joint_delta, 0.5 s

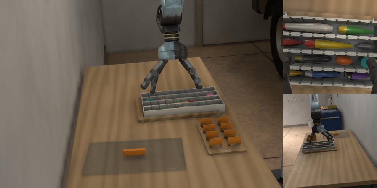R joints -9 76 -42 119 -78 -59 93, 526 -179 84, 11 27 -96, 92 -38 0, 152, tips 0 -93 175, 30 124 157, 0 91 178, -30 124 157. Torso joints 814. Camera 1319 1208 723, -39 -84 -38, -89 45 -7

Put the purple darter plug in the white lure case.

R401459553594661675425500t500500500i500500500m500500500r500500500 T498
